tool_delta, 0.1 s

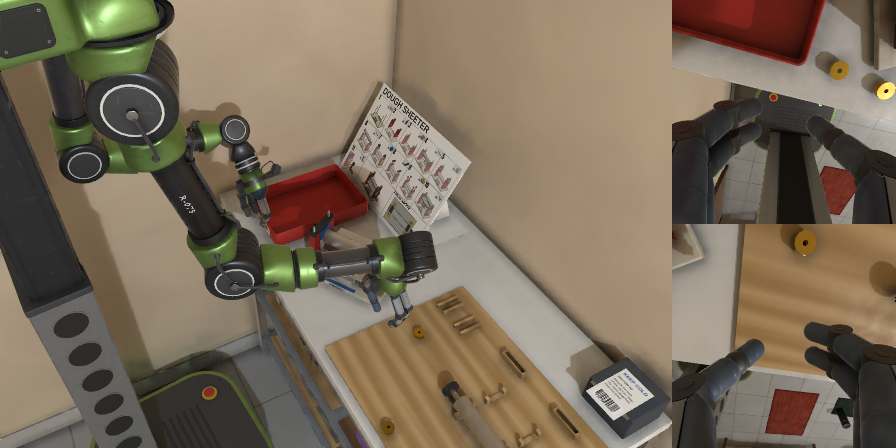R 105 1086 864, 3 100 -4, 72 -5 -69, 33, tips 0 -26 146, 12 25 147, -12 25 146. L -209 1096 1189, 0 100 0, 61 0 -79, 37, tips 0 28 146, 12 -26 147, -12 -27 147. Base. Camera 1223, 0 69 73, 100 0 0

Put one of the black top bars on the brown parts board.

R552454472502501494498t500500500i500500500m500500500 L499493494500499508501t500500500i500500500m500500500 B500500500
